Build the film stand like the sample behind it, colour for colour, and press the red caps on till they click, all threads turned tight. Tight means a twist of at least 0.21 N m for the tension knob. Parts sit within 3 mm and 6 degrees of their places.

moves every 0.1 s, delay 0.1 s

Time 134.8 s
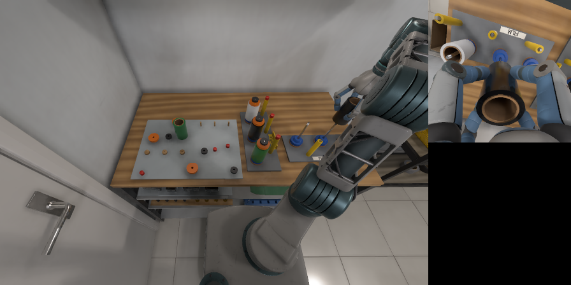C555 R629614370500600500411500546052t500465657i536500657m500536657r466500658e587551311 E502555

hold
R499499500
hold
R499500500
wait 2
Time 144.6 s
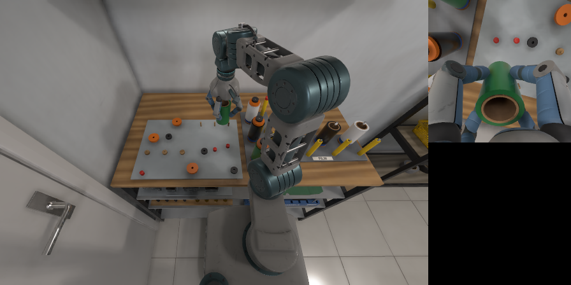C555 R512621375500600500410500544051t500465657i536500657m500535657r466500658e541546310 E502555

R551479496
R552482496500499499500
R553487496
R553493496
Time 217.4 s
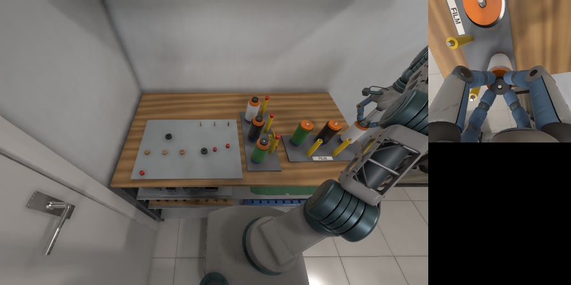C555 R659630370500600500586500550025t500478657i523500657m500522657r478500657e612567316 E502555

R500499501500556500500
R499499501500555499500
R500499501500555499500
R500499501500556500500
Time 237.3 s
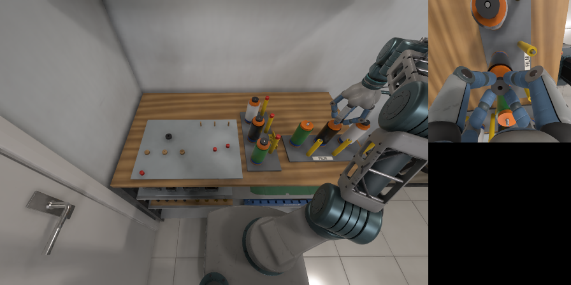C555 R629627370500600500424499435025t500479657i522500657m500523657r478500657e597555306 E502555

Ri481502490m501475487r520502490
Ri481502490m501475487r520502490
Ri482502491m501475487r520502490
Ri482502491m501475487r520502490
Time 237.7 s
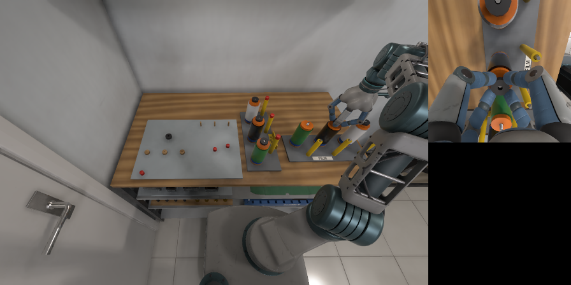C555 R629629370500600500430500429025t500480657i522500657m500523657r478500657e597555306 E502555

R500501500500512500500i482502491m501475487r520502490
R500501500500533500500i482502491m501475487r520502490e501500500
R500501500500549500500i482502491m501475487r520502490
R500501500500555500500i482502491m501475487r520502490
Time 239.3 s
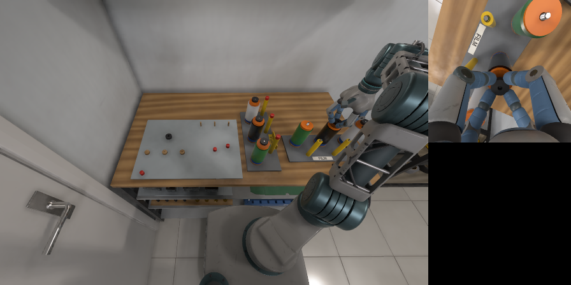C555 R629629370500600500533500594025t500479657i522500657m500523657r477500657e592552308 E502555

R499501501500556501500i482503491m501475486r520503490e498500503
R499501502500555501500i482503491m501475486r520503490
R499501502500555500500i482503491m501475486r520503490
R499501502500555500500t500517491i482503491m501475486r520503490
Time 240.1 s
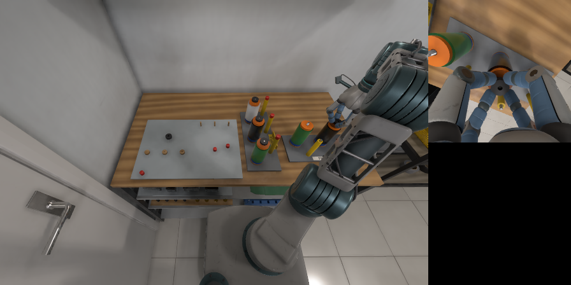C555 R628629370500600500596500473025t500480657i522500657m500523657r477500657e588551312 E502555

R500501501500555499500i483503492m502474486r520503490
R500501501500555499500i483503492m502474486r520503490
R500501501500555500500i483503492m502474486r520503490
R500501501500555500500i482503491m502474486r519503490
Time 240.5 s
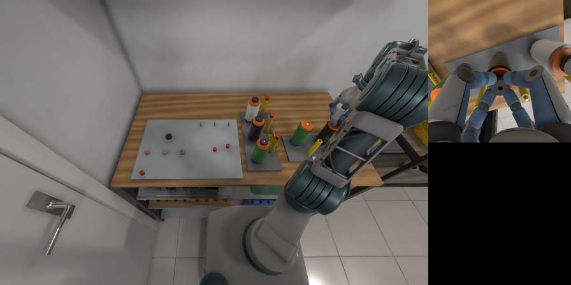C555 R629629370500600500539500408025t500480657i522500657m500523657r478500657e586551314 E502555

R500501501500543500500i482503491m502474486r519503490
R500501501500522500500i482503491m502474486r519503490
Ri482503492m502474486r519503491
Ri482503492m502474486r519503491
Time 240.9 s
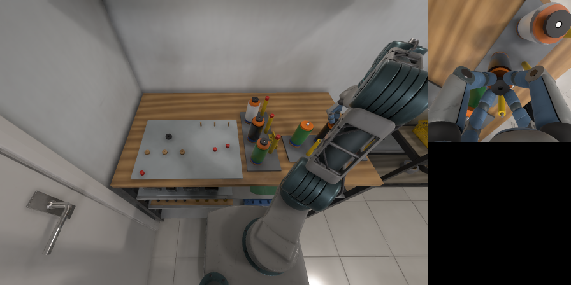C555 R629629370500600500490500400025t500480657i522500657m500523657r478500657e584551316 E502555

Ri482503492m502474486r519503491
Rt500512494i486503494m501480490r515503493
R499501500500499500500t500504498i495501498m500493497r505501498
R499501500500498500500t500499500i501500500m500501500r499500500
R499501500500497500500t500497500i503500500m500503500r497500500
R499501500500494500500t500495500i505500500m500505500r495500500
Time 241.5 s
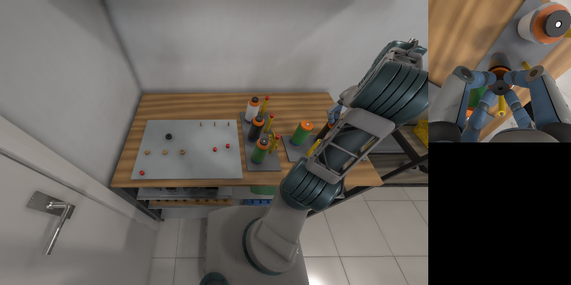C555 R629629370500600500491500400027t500479657i523500657m500524657r477500657e584551316 E502555

R500501500500477500500t500492500i507500500m500507500r492500500
R500500499500457500500i507500500m500505500r495500500e507500493
R500500499500447500500i504500500m500502500
R500499499500445500500i501500500
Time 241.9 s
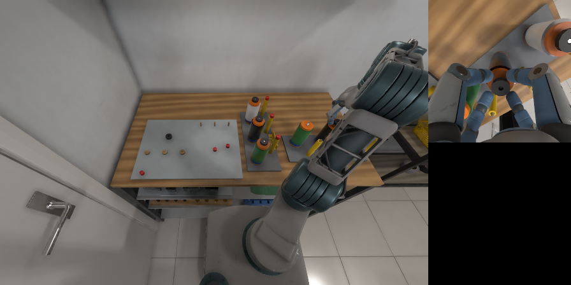C555 R629630370500600500515500401039t500472657i528500657m500530657r471500657e585551314 E502555

R500499501500445500500
R500500501500445500500
R500500500500445501500
R500500499500445501500
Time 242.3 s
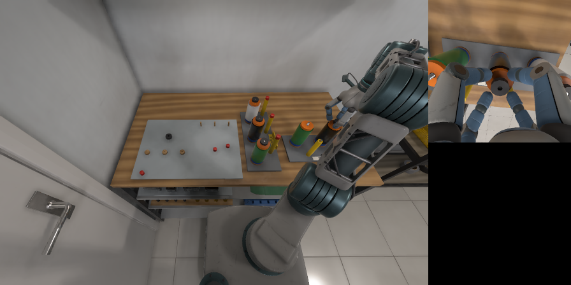C555 R629629370501600500581499441042t500470657i531500657m500531657r470500657e587551312 E502555

R500500500500445500500
R500500500500445500500
R500499500500445500500
R500500500500445500500e509502494
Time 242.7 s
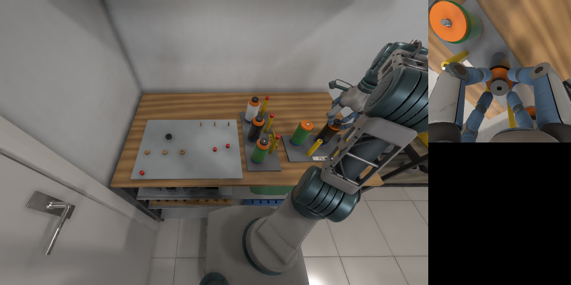C555 R628629370500600500596500528042t500470657i531500657m500531657r470500657e589552311 E502555

R500500500500445500500
R501500499500445500500
R500499500500445500500
R500500500500445500500
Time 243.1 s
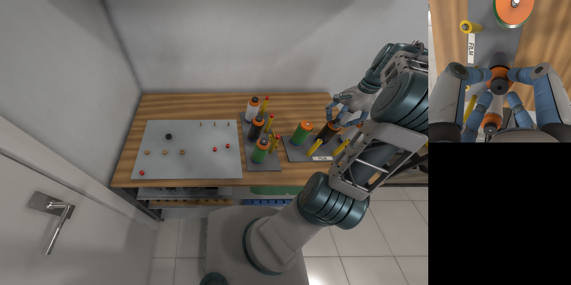C555 R629629370500600500547500588042t500470657i531500657m500531657r470500657e592552309 E502555

R500500500500445500500
R500500500500445500500
R499500500500445500500
R500500500499445500500
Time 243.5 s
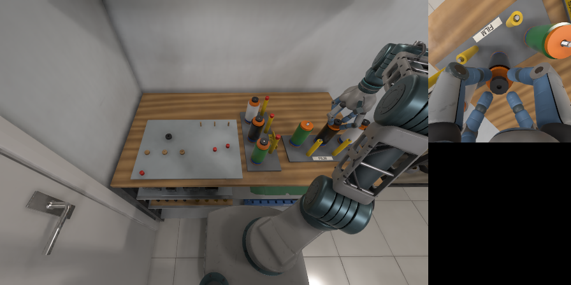C555 R629629370500600501469500595042t500470657i531500657m500531657r470500657e594553307 E502555

R500500500500445500500
R500500500500446500500
R500500500500446500500
R500500501500445500500
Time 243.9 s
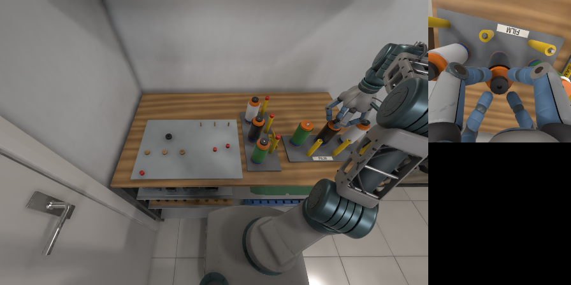C555 R629629370500600500410500544042t500470657i531500657m500531657r470500657e595554307 E502555

R500500500500445500500e505504496
R500499499500445500500
R500499499500445500500
R499500501501448500500
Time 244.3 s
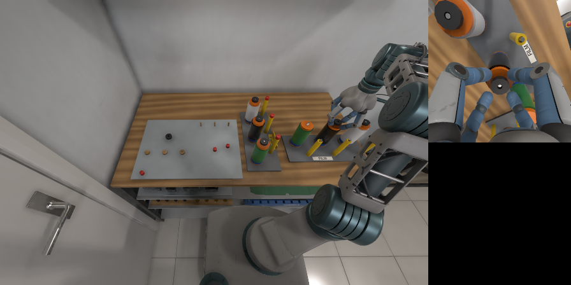C555 R629629370500600500406500466042t500470657i531500657m500531657r470500657e597555306 E502555

R500500501501467500500
R501500500500488500500
R500500500
hold
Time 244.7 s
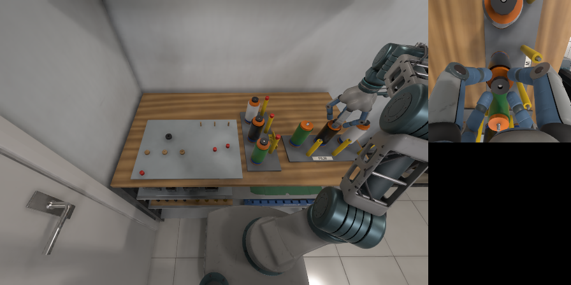C555 R629629370500600500434500425042t500470657i531500657m500531657r470500657e598556306 E502555

hold
hold
R500500500500501500500t500504500i495500500m500495500r504500500
R500500499500502500500
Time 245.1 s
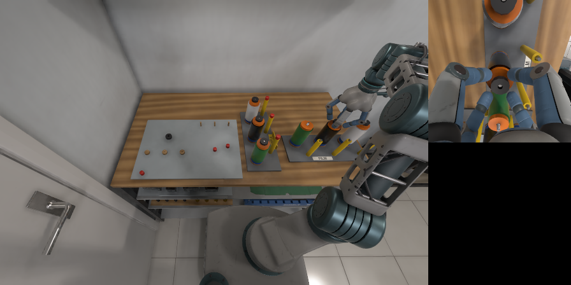C555 R629629370500600500434500425042t500470657i531500657m500531657r470500657e598556305 E502555

Ri495500500m500495500r504500500
R500500500500501500500t500504500i495500500m500495500r504500500
R500500500500501500500t500504500i495500500m500495500r504500500
R500500500500505500500t500504500i495500500m500495500r504500500
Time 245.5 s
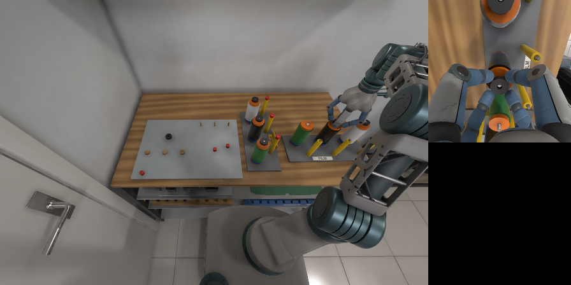C555 R629629370500600500432500426034t500473657i526500657m500526657r474500657e598556305 E502555

R500500500500523500500t500499500i500500499m500500499r504500500
R500500501500542500500t500503498i494500497m500494497r504500498
R500500500500553500500t500509496i485500493m500486493r513500494
R500500500500555500500t500514494i477500489m500478489r520500490
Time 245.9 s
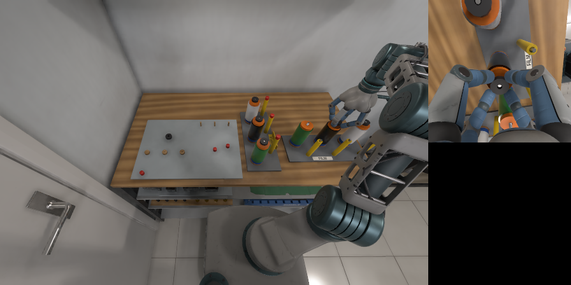C555 R629629370500600500413500452030t500475657i525500658m500524658r476500658e597555306 E502555

R500500500500555500500t500514494i476500488m500477489r521500489
R500500500500554500500e499500501
R500499500500554500500m500478489
R500499500500555500500
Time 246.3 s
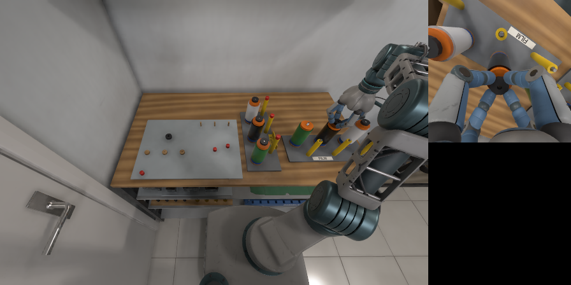C555 R629629370500600500402500519026t500477656i522500657m500522657r478500657e596554306 E502555

R500500500500555500500
R500500500500555500500
R500499500499555500500
R500499500499555500500
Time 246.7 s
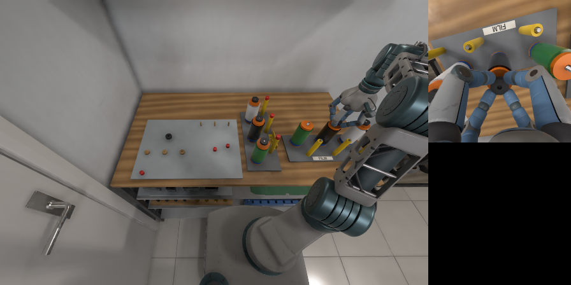C555 R629629370500600501454499589026t500477656i522500657m500522657r478500657e594553307 E502555

R500500500500555500500
R500500500500554500500e498498501
R500499500500554500500
R500499500500555500500
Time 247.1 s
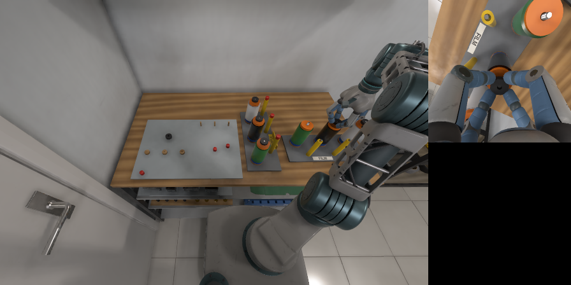C555 R629629370500600500522500598026t500477656i522500657m500522657r478500657e592552309 E502555

R500500500500555500500
R500500500500555500500
R500500500500555500500
R500500500500554500500
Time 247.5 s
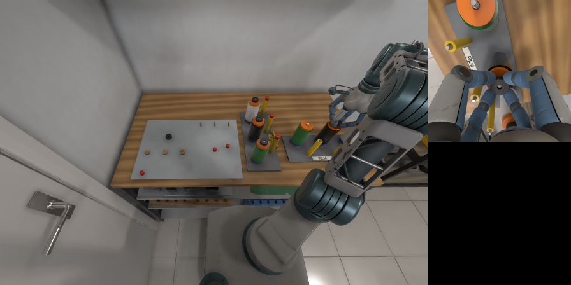C555 R629630370500600500585500553026t500477656i522500657m500522657r478500657e590552310 E502555

R500499500500554500500e496500502
R500499500500555500500
R500500500500555500500
R500500501500555500500
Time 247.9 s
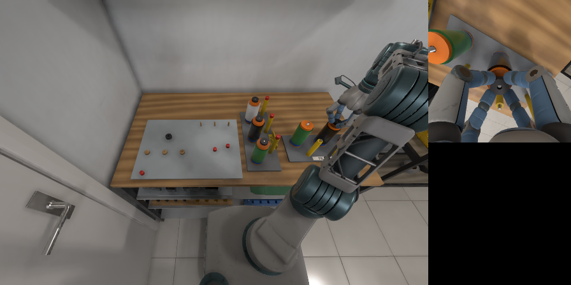C555 R629629370500600500594500467026t500477656i522500657m500522657r478500657e588551312 E502555

R500500501500554500500
R500500501500554499500
R500500500500555499500
R500500500500551500500e497499502
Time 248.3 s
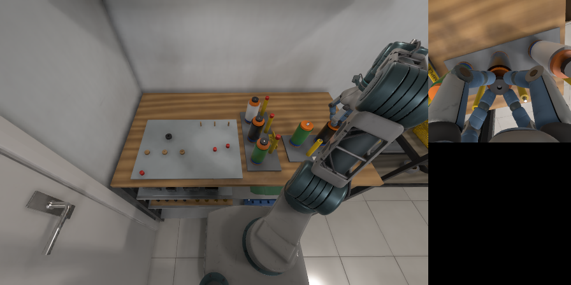C555 R629630370500600500542500409026t500477656i522500657m500522657r478500657e585551314 E502555

R500500501500533500500
hold
Rt500510496i481500491m500481491r518500491
Rt500512494i479500489m500479489r520500489
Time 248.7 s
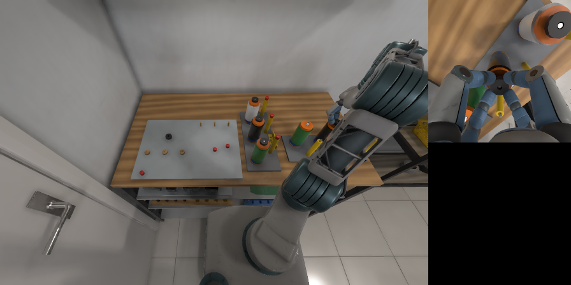C555 R629630370500600500494500400026t500478656i522500657m500522657r478500657e584551315 E502555

Rm500478488r521500488
Rt500506497i489500495m500488495r511500495
R500499500500498500500t500500501i499500500m500499500r500500501
R500499501500497500500t500498500i502500500m500502500r498500500
R500500501t500496500i504500500m500504500r496500500
R500500500500486500500t500494499i506500499m500506499r494500499
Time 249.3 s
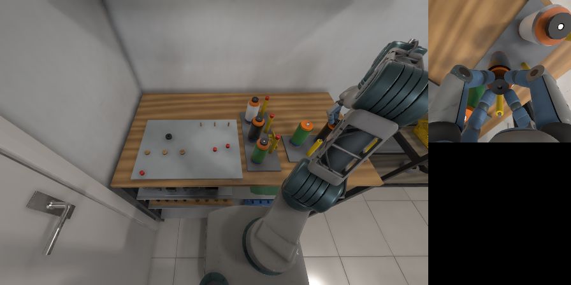C555 R629630370500600500496500400030t500476657i524500658m500525658r476500657e584551315 E502555

R500500500500466500500t500495501i506500500m500507500r494500500
R500500499500451500500i504500500m500505500
R500500500500446500500m500502500
R500500500500445501500t500499500
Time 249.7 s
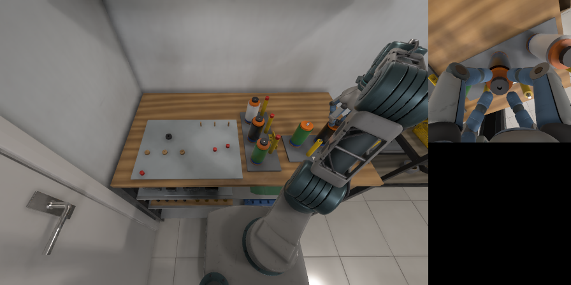C555 R629630370500600500537500407041t500470657i530500657m500531657r470500657e585551314 E502555

R500500500500445501500
R500500500500445500500
R500500500500446500500e508501493
R500500500500446500500
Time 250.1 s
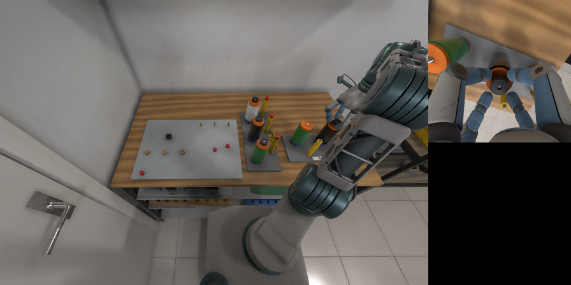C555 R629630370500600500596500471042t500469657i530500657m500531657r469500657e588551312 E502555

R501500499500445500500
R499500500500445500500
R499500501500446501500
R500500500500446501500
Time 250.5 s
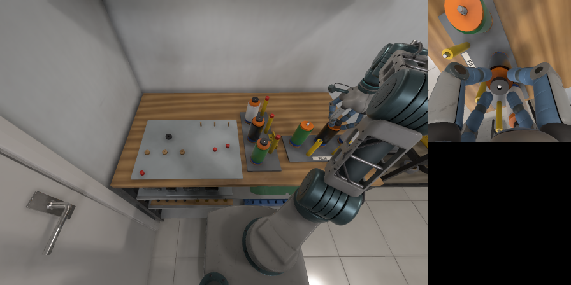C555 R629630370501600500592499540042t500469657i530500657m500531657r469500657e590552310 E502555

R501500500500445500500
R500500500500445500500
R500500500500446500500
R500500500500446500500
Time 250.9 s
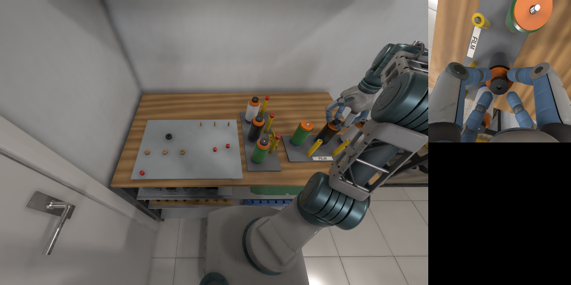C555 R629630370500600500526500596042t500469657i530500657m500531657r469500657e592552309 E502555

R499500500500445500500
R500500500500445500500
R500500500500446500500e506504496
R500500500500446500500
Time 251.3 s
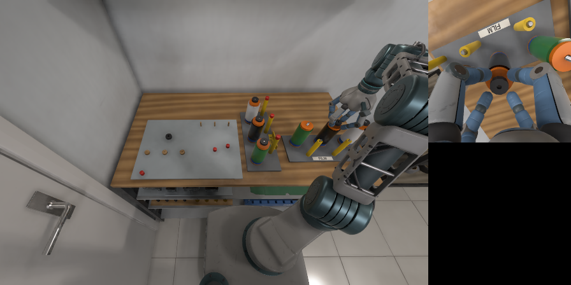C555 R629630370500600500449500586042t500469657i530500657m500531657r469500657e594553308 E502555

R500500499500445500500
R500500500500445500500
R500499500500446500500
R500499500500446500500
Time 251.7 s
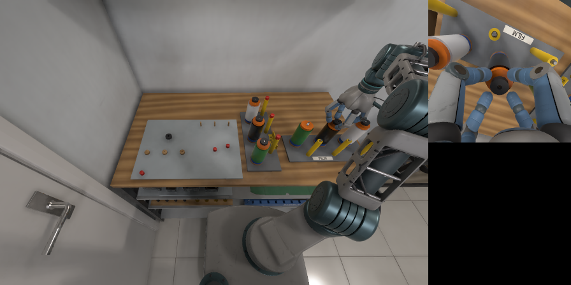C555 R629630370500600500403500524042t500469657i530500657m500531657r469500657e596554306 E502555

R500500500500445500500
R500501500500445500500
R500500500501445500500
R500500500501458500500
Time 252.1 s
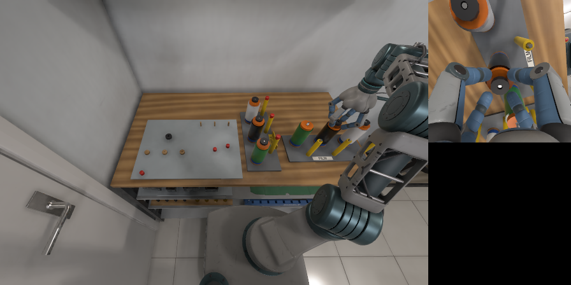C555 R629630370500600500415500447042t500469657i530500657m500531657r469500657e597555306 E502555

R500500500500479500500
R500500500
hold
hold
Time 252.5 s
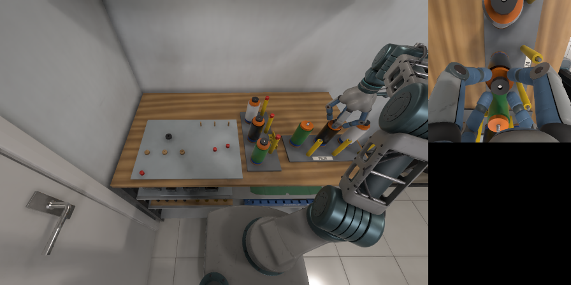C555 R629630370500600500434500425042t500469657i530500657m500531657r469500657e597556306 E502555

R500500500500500500500
Rt500504500i495500500m500495500r504500500
R500499500500501500500
R500499500500502500500t500504500r504500500
R500499500500502500500t500505500i495500500m500495500r504500500
R500500500i495500500m500495500r504500500
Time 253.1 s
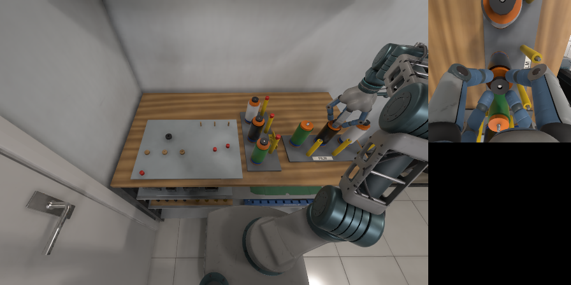C555 R629629370500600500433500426035t500473657i526500657m500527657r473500657e597555306 E502555

R500500500500501500500t500505500i495500500r504500500
R500500500500505500500t500499500i501500500m500501500r504500500
R500500500500523500500t500503499i495500498m500495498r504500499
R500501500500542500500t500508496i486500494m500486494r512500495e500500499
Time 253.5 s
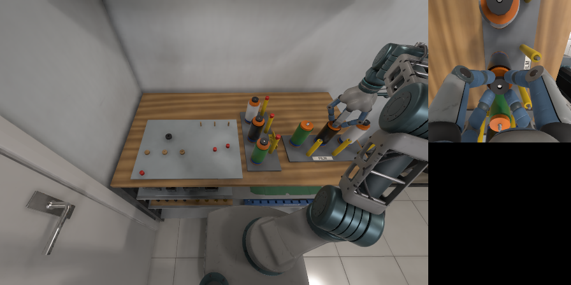C555 R629629370500600500430500429029t500476658i524500658m500525658r476500658e597555306 E502555

R500500500500553500500t500513494i479500490m500479490r519500490
R500500500500555500500t500514493i477500488m500477488r522500488
R499500500500555500500
R500500500500554500500r520500489
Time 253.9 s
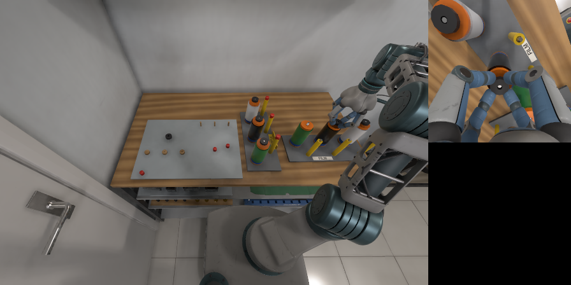C555 R629630370500600500401500490025t500478656i522500657m500522657r478500657e597555306 E502555

R500500500500554500500
R500499501500555500500
R500499501500555500500e498499502
R500500500500555500500
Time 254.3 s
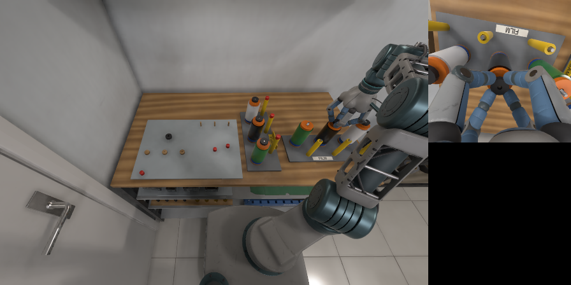C555 R629630370500600500417500556025t500478656i522500657m500522657r478500657e595554307 E502555

R500500500500555500500
R500499501500555500500
R500499501500554500500
R500500500500554500500
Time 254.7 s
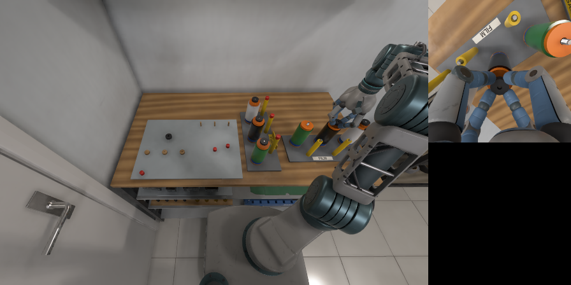C555 R629630370500600500492500600025t500478656i522500657m500522657r478500657e594553308 E502555

R500500500500555500500
R500499501500555500500e498499503
R500500501500555500500
R500500500500554500500
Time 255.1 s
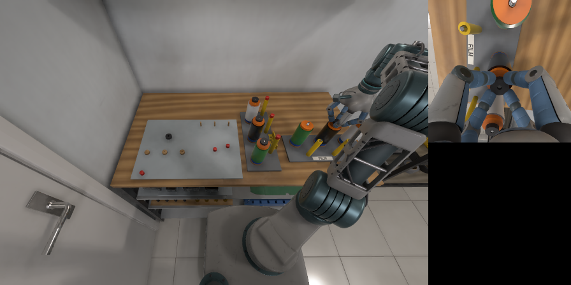C555 R629630370500600500558500582025t500478656i522500657m500522657r478500657e592552309 E502555

R500500500500555500500
R500500500500555500500
R500499500500555500500
R500500500500554500500
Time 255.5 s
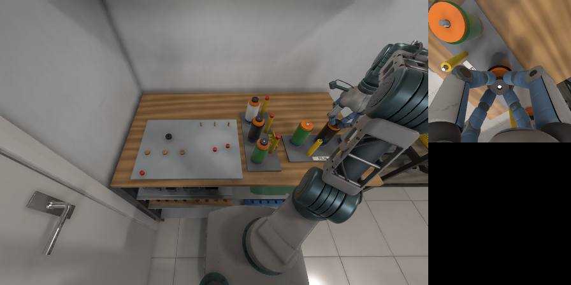C555 R629630370500600500599500515025t500478656i522500657m500522657r478500657e589552310 E502555

R500500500500554500500
R500500500500555500500
R500500500500555500500e497500503
R500500500500555500500
